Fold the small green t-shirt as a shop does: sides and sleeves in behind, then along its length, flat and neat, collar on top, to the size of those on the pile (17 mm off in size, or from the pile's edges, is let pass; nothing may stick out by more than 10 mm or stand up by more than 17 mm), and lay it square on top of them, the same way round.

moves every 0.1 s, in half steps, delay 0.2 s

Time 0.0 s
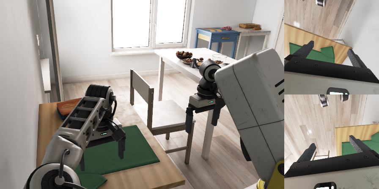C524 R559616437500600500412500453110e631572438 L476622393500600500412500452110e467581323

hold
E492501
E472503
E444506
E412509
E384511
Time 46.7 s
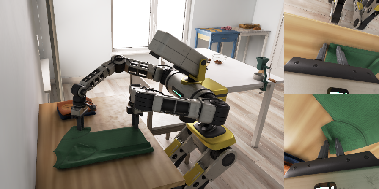C524 R424678527498600493480493402016e470602583 L498678536502600493535493407017e508605471

R500504494 L503502493
R498504493500500500497 L502504494500500500497
L502504494
R500504496 L500504494501500498503
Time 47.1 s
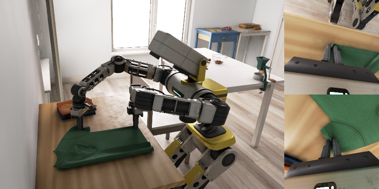C524 R424678526498600493480493402006e470602582 L498678535502600493535493407005e508605470

hold
hold
L501504498
R500504500501500498495 L501504498500500500495
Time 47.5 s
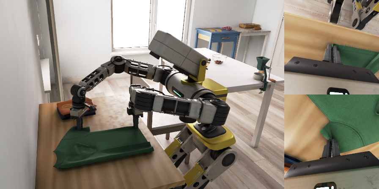C524 R424678525498600493480493402006e470602582 L498678535503600494535493407006e508605469

hold
hold
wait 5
R501496498502498501500 L501500498
R501486496504494501500 L501496498504500501500
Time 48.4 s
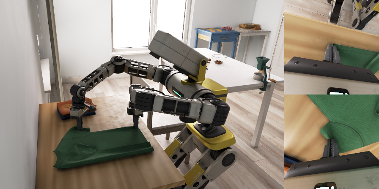C524 R424678525499600493480493402003e469602581 L498678534503600494535494407004e508605469

R502478494506492502500 L501494498506500502500
R503474493507490503500 L501490498507500503500
R503472493507490503500 L501488498507500503500
R502470490507488503500 L501488496507500503500
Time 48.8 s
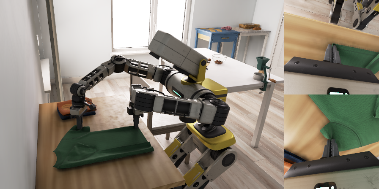C524 R424674524498600497486497401003e470600579 L498677534501600498535497406003e508604466

R504470489508488501500 L501490496507500503500
R505470487510486502500 L502490494509500504500
R506470485509486504500 L502488494509500504500
R506470483509486504500 L502488494511500504500
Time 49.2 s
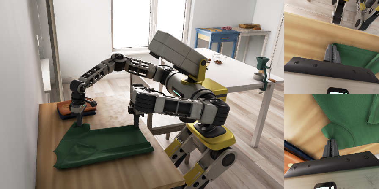C524 R425667522496600503496503400003e470597576 L499674533499600504535504406003e509603461

R507470481511484504500 L502490494511500504500
R506472479511484504500 L503490493511500504500
R509476478512484502500 L504490491511500504500
R509478476512482502500e509482465 L504492491511500504500
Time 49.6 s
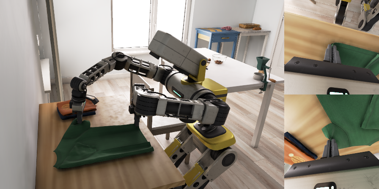C524 R426661517492599510507511401003e472593570 L499672532495599512535513407003e510602455

R510480474511482504500 L504492489513500505500
R511482472511482504500 L504492489513500505500
R512486468514482503500 L505494487514500503500
R513486466514482503500 L505496487514500503500
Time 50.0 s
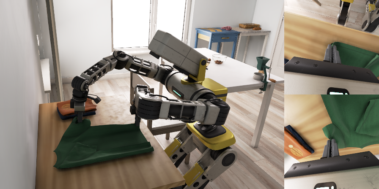C524 R429656512488598518520520404003e473590562 L500670529492597522534523409003e512602447

R514492463513480505500 L506498485513500505500
R514496463511480504500 L506498485513500505500
R513502466510482506500 L506500485513500505500
R510506468509482510500 L506502485511500504500
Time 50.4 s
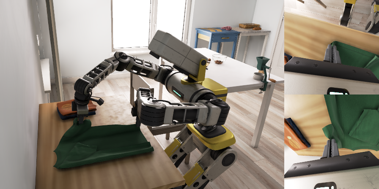C524 R432654504481595525533530410003e476590553 L501669526488594531533533412003e515604438

R510510469507482509500 L506504485511500504500
R511512470507482509500 L506504485513500505500
R511514472507482509500 L506506485513500505500
R511516470507482509500 L506506485511500504500
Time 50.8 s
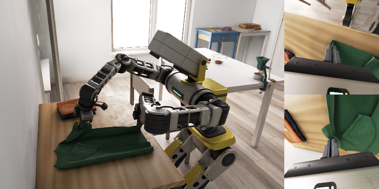C524 R434656497471592528542538418003e478590546 L503670523485590540532543415003e519608430

R509518471507482509500 L505506487511500504500
R511518472507482509500 L505506487511500504500
R511518472505484508500 L505506487511500504500
R511518472505484508500 L505506487509500504500
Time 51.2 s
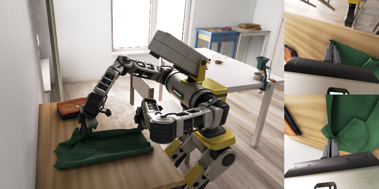C524 R436660491461588528550546426003e480592541 L504671520482586548530551419003e524611423

R510520474507484509500 L504506489509500504500
R508520473507486509500e507520481 L504506491509500504500
R507520475506486507500e503524482 L504506489509500504500
R509520478504486506500e501522485 L504506491510500502500
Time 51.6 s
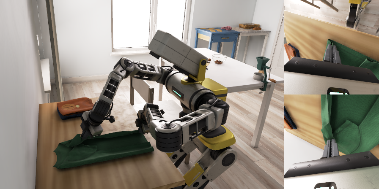C524 R439664484452583527554553435003e482595535 L505672517479582554528558423003e529615417

R509518478504488506500e501526487 L504506491509500504500
R508518479504488506500e501524485 L503506493507500503500
R507518481504490506500e506516483 L503506493506500502500
R506516483504490506500e506516485 L503506493506500502500
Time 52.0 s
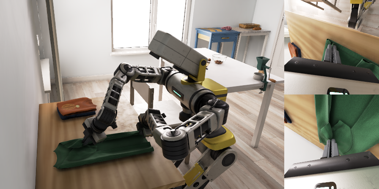C524 R440668480446580526558558442003e482600532 L506673515478577559527563428003e534619413

R506514485504492506500e504518491 L502504494506500502500
R504512489503494503500e500520494 L501504496506500502500
R503508493
hold
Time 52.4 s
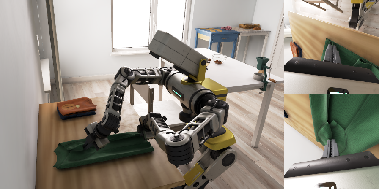C524 R442671476441577524559561447003e483604530 L506675514477575562526567430003e537621411

hold
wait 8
R501500496 L501500498
R503500493 L501500496
R505498493 L501498496
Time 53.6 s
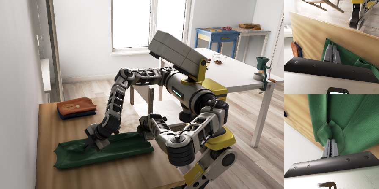C524 R442672476441577524559561448003e483604529 L506675514476574563526567430003e537621410

R501496496500500500510 L500496500500500500510
R498494499500500500508 L499494504500500500507
R497494501500500500505 L498494506500500500509
R496496505 L498496506
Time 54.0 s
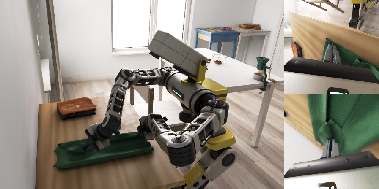C524 R442671475441577524559561448012e484604529 L506674513476574563526567430013e537621410

R494496504500500500513 L498496506500500500506
R494494504 L499494504
R496494505500500500507 L499494504500500500507
hold
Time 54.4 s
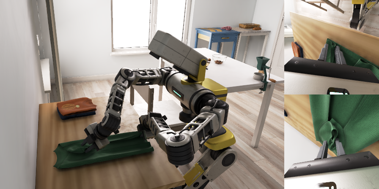C524 R441670475441577524559561448025e484604530 L506673515477574563526567430024e536620411

hold
hold
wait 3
R500502496492502493500 L499502497489500496500e483476511
R501504492486504486500 L500504494478500491500
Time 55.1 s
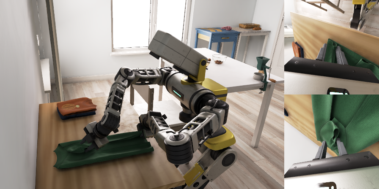C524 R441669476441577524559561448032e483603530 L506672515477574563526567430031e536620411

R500504494483506483500 L503504493474500490500
R503506493481508482500 L503502493476500491500
R500506494481508482500 L501502492476500491500
R501506492484506481500 L501504492474500490500
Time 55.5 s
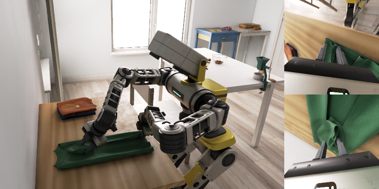C524 R441670474452586517563547438032e481604534 L506673513482586548530552420031e529612417

R503504493484506481500 L501504492474500490500
R504504491483506483500 L501502492476500491500
R506502485487504489500 L502502488481500493500
R513504477492502493500 L504500484487500495500
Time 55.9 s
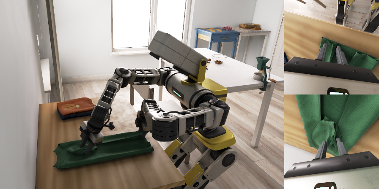C524 R442671473465594507565529430032e478606537 L506674512489594531533533412031e523606425

R516504474493502495500 L503500482489500496500
R514502473495502496500 L503500482489500496500
R514500475495502496500 L505502482491500496500
R516502476495502496500 L503502482491500496500
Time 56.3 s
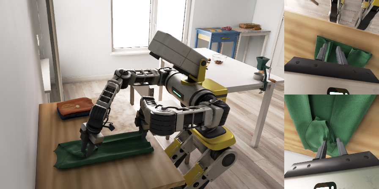C524 R444672467470595503565523427032e479608535 L507674508492597522534523409031e522604427

R514502475493502495500 L502500484491500496500
R514502473493502495500 L502500484489500496500
R514502473495502496500 L503500482489500496500
R514498475496502494500 L502500484491500496497
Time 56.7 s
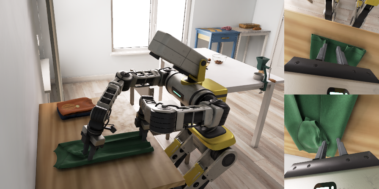C524 R448672462473596499565517425032e481609531 L508674504495599514535515407031e522602427

R509480482496504494500 L498494489493500497500
R503460493496508494500 L495490492494500498497
R499450504496508494500 L491488495494500498500
R495452518498508495500 L489490494494500498500
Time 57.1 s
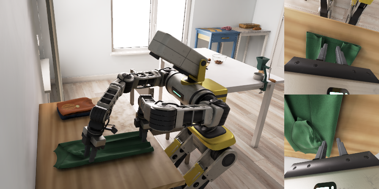C524 R450668458477597496562512423032e484608528 L507673501497600508535509407027e522600428

R490456532498508495500 L489492496496500499500e499484508
R486460542498508495500 L487494495496500500497e497488507
R481464550498508495500 L487496495496500499500
R481470555498508495500 L489498496496500499500
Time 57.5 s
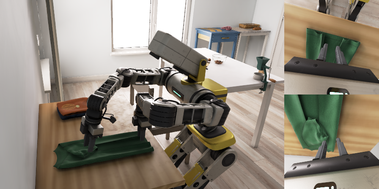C524 R448658464481598496558508419032e480602535 L505671500498600505535505407024e522598429

R481474561498508495500 L489498496496500499500
R480480563498508495500 L488500498496500499496
R480484563498506495500 L488500498
R481490561498506495500 L491500496498500499500
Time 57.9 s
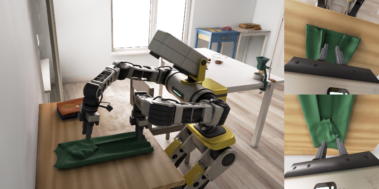C524 R443652477484599495553504415032e474598549 L502671499499600502535502406020e521598431

R484494560499506497500 L493500497498500499500
R484498558499506497500 L494502498498500499497
R484500554499504497500 L496502499
R487502544499504497500
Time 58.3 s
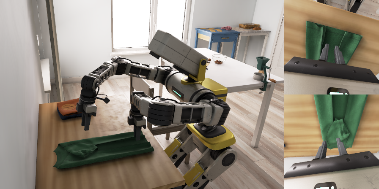C524 R440651491486599494549501413032e471597562 L500671498500600501535501406017e521598431

R493500525
R497500507
R500500500
hold
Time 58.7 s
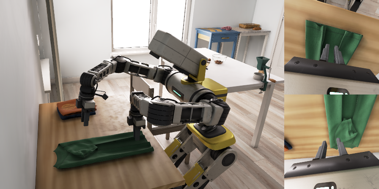C524 R438651497487599493548500412032e470598568 L500671498500600501535500406017e521598431

hold
L498504499
L498510499
L500516500
L500520500
L500522500
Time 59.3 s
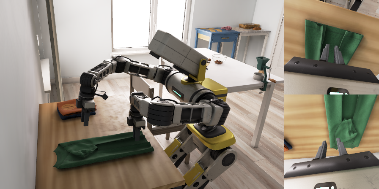C524 R438651497487599493548500412032e470598568 L500672498500600501535501406017e520599431

L500520500
L498516499
L498512499
L502506501
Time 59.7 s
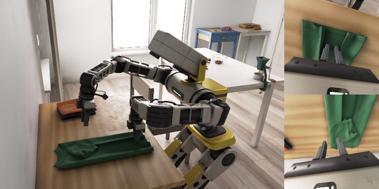C524 R438651497487599493548500412032e470598568 L500677498500600500535500406017e519602432

L506502502
L511502504
L518502505
L519502505
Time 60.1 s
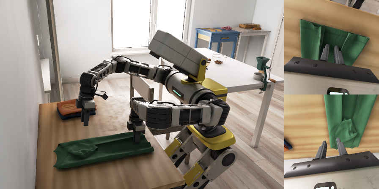C524 R438651497487599493548500412032e470598568 L500678499500600501535501406017e519602432

L517502506498500499500
L513502505
L511502504
hold
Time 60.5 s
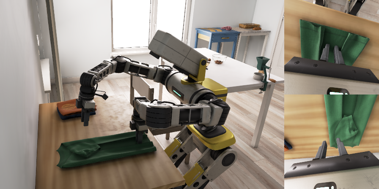C524 R438651497487599493548500412032e470598568 L504678500500600500535500406017e519602433

hold
hold
R500500500500502500500
R500500500501514498500 L506502502
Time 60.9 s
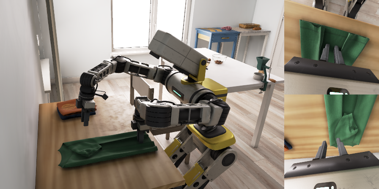C524 R438651497487599493548500412032e470598568 L505678500500600500535500406017e519601433

R499500502499528497500 L514502503
R499500504499536497500 L518502505
R500500506499536497500 L519502507
R500498506499536497500e503490497 L521502508
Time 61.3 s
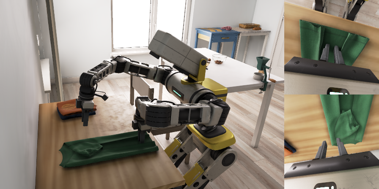C524 R438651497488599495531499405032e470597567 L507678501500600500535500406017e519601433

R499498508499536497500 L522502509e498492506
R499500508499534497500 L525502507
R498500510499534497500 L525502507
R498500512499536497500 L522502509
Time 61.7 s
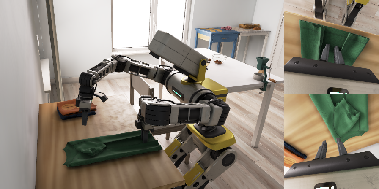C524 R438651499489599497504498400032e471596567 L511678503500600500535500406017e518600435

R498498512499536497500 L522502509
R498498512499536497500 L522502509
R498500512499534497500 L521502508
R497500514499534497500 L517502506
